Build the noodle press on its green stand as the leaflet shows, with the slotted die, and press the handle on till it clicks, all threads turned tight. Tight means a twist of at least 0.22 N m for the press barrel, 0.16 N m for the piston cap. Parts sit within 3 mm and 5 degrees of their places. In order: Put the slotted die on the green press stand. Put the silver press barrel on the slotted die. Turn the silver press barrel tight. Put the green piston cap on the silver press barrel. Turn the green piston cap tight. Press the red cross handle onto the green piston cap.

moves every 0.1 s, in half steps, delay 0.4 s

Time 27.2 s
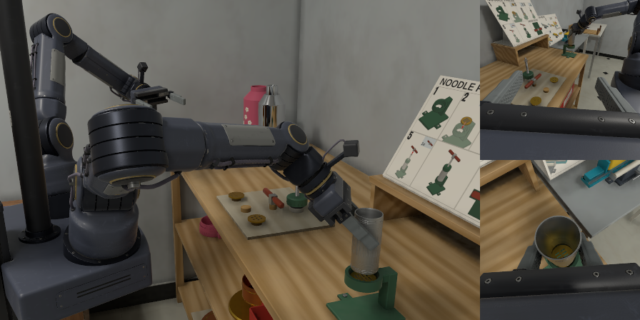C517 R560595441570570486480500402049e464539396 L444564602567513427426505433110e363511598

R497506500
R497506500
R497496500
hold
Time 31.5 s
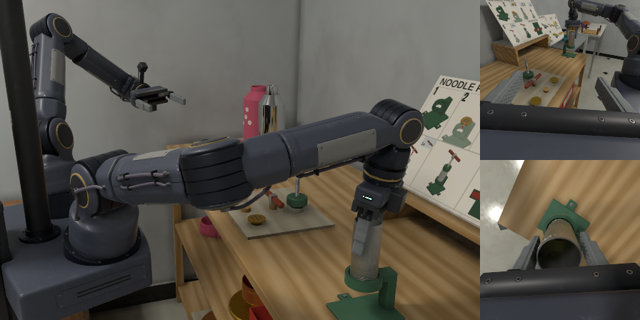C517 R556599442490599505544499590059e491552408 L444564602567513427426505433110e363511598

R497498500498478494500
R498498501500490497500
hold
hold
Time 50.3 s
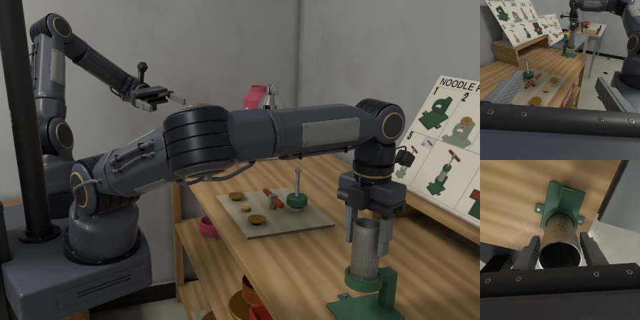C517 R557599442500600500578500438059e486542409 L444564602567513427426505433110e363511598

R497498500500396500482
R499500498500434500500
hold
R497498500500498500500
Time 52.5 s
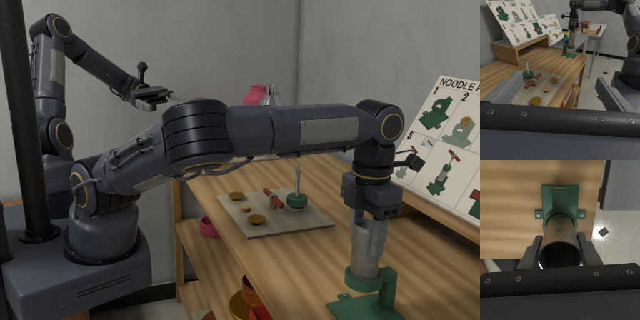C517 R557600442500600500521500402050e485537411 L444564602567513427426505433110e363511598

R500496500500606500500
R500496500500604500500e499484514
R500496500500606500500
R499496498500608500500
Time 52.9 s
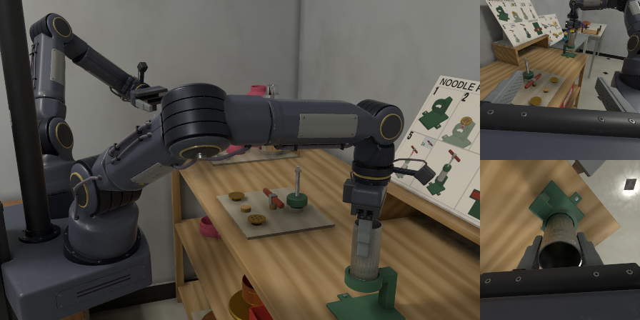C517 R557600442500600500444500417050e484533413 L444564602567513427426505433110e363511598

R499496498500606500500
R499496498500602500500
R499496498500584500500e501490510
R499496498500564500500
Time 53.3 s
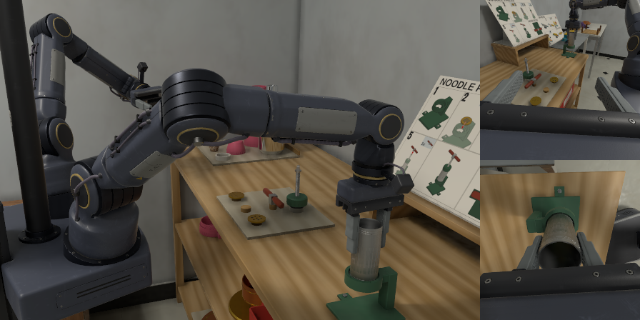C517 R557600442500600500402500482050e484529417 L444564602567513427426505433110e363511598

R499496498500546500500
R499496498500532500500
R499496498500518500500
hold
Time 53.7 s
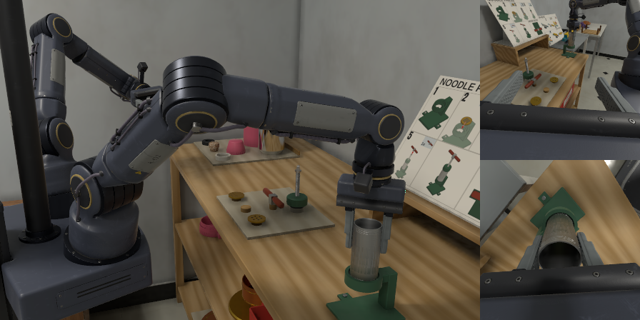C517 R557600442500600500410500544050e483526419 L444564602567513427426506433110e363511598

hold
R499496498500506500513
hold
hold
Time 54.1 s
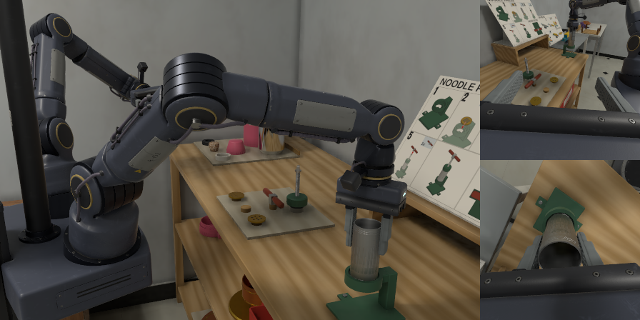C517 R557600442500600500417500555050e483525420 L444564602567513427426505433110e363511598

hold
hold
hold
hold
hold
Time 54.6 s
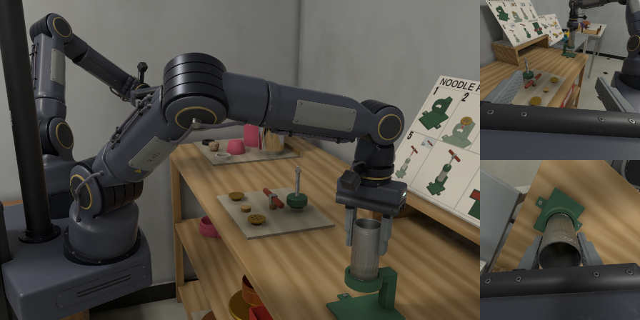C517 R557600442500600500417500556057e483525420 L444564602567513427426505433110e363511598

hold
R497492500500492500500
R497482500500480500500
R497468500500466500500
R498456501499454498517
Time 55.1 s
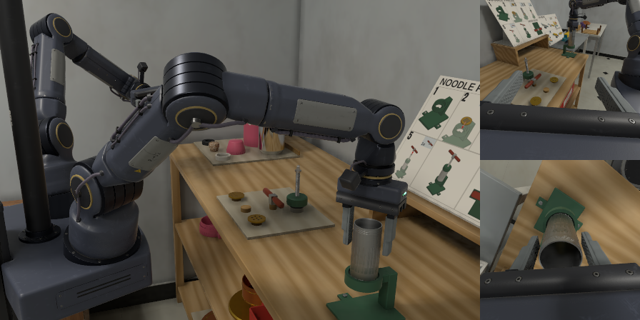C517 R557600442500600500418500557063e483525420 L444564602567513427426505433110e363511598

R497440505497444500500
R495430512496440501500
R491430526493444501500e499488514
R486434540487452500500e498484520
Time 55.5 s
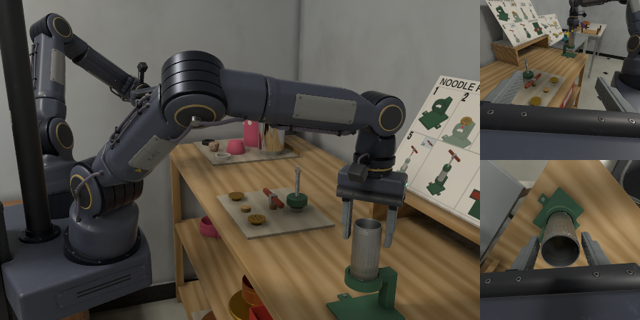C517 R557594442500600500407500536063e482524420 L444564602567513427426505433110e363511598

R483440558486456499500
R479446575485456497500
R475458583483458496500
R475468589483458496500
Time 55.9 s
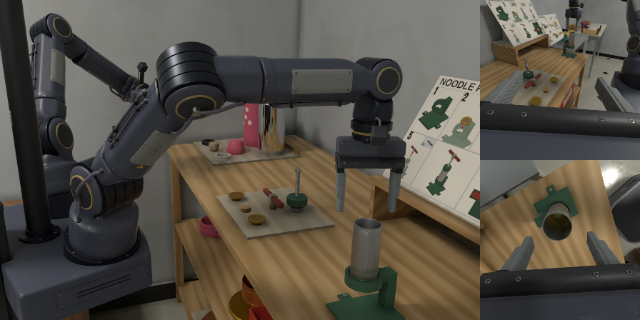C517 R555579447501600494400500495080e481520424 L444564602567513427426505433110e363511598

R477476594485456494500
R477482594485458492500e518498531
R475486599487456490500
R475490599487456490500
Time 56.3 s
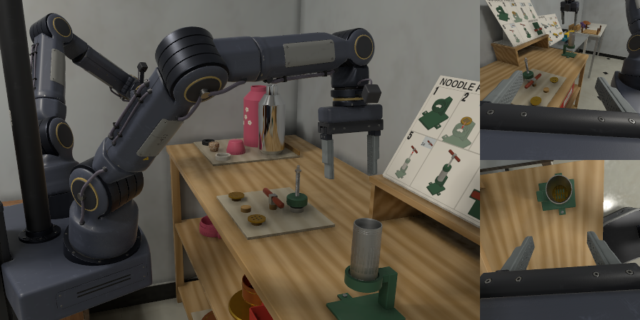C517 R551570465507598483407500463080e482516431 L444564602567513427426505433110e363511598

R477496600488456489500
R476500603490456488500
R477504600491456486500e530512543
R476506603490454485500
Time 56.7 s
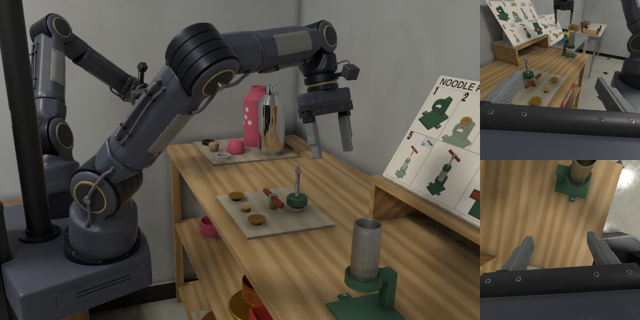C517 R546567486520595476424500435080e486515439 L444564602567513427426505433110e363511598

R478512604492454484500
R478516604494454484500
R478522604496454483500
R476528603497454484500e529524551
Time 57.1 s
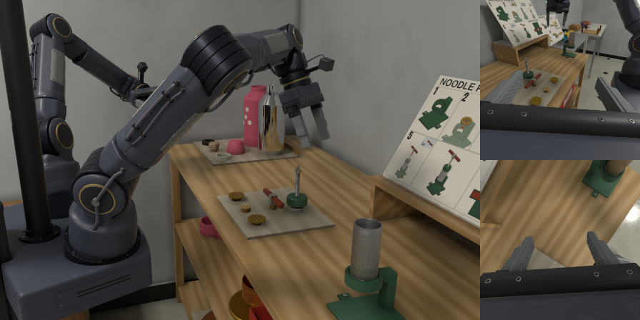C517 R541567509537590478450500413080e492517448 L444564603567513427426505433110e363511598

R480536598499456483500e530528548
R480544592500456482500e526528544
R480556585502454483500
R482564578503456485500
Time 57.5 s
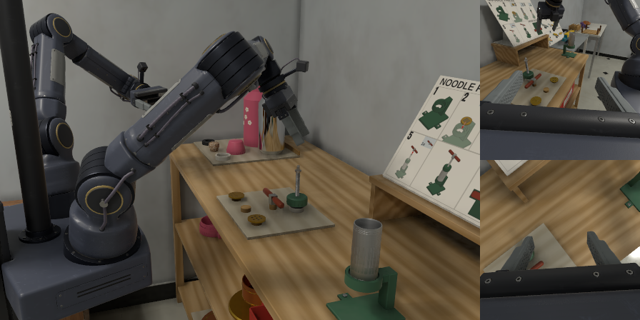C517 R537572532554584491483500401080e497520460 L444564603567513427426505433110e363511598

R486566558503460485500
R489564543504466486500
R495546522504476492500
R498532510502484496500
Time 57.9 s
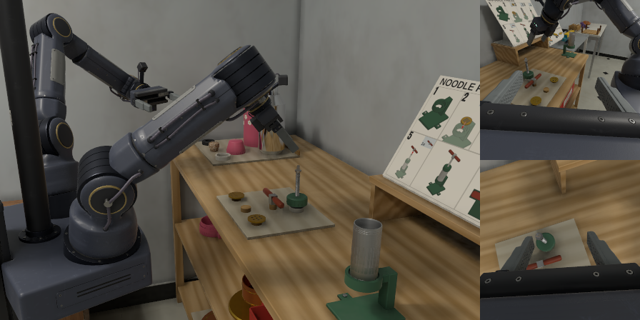C517 R533584551564576510516500401080e503527468 L444564603567513427426505433110e363510598

R498514501
R499504498502498499500
R500498497
R500498497
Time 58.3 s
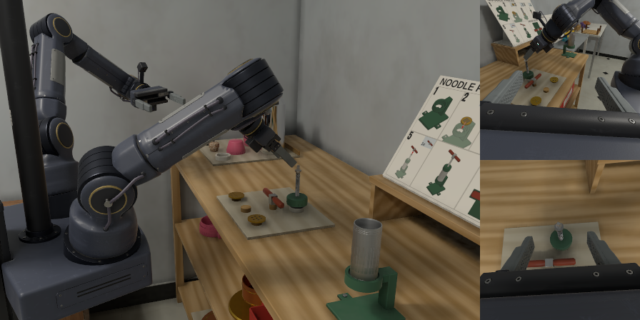C517 R532595558566571524535500406080e506531470 L444564603567513427426505433110e363510598

hold
hold
hold
R500500497
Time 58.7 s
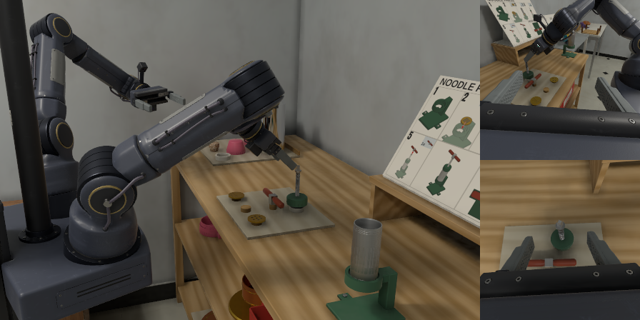C517 R532596558566571525536500407080e506532470 L444564603567513427426505433110e363510598

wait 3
R504512499
R510530502e514526507
R519556505e522542513
R525578508e527552519
R528582508e525556524
R526580507
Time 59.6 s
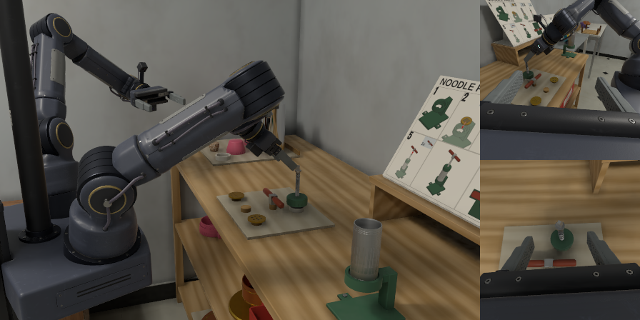C517 R532598558566571525536500407080e507534470 L444564603567513427426505433110e363511598

R521566506
R517554504
R511538504
R507522502
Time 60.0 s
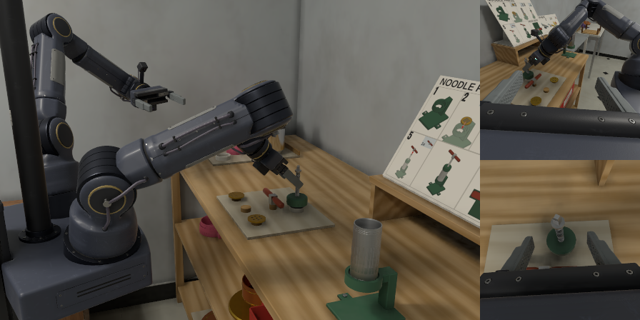C517 R538614560566571525535500407080e512545474 L444564603567513427426505433110e363511598

R503510500
hold
hold
R499498498500500500470
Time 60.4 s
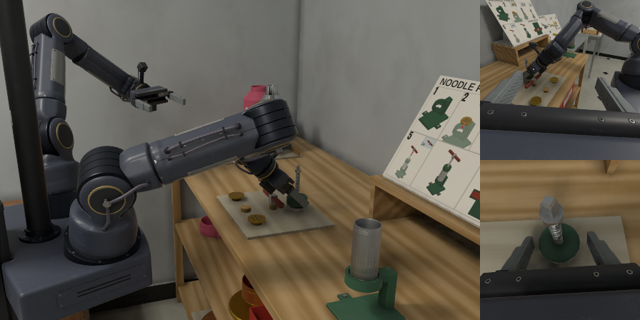C517 R542626562566571525535500407080e514551477 L444564603567513427426505433110e363510598

hold
hold
hold
hold
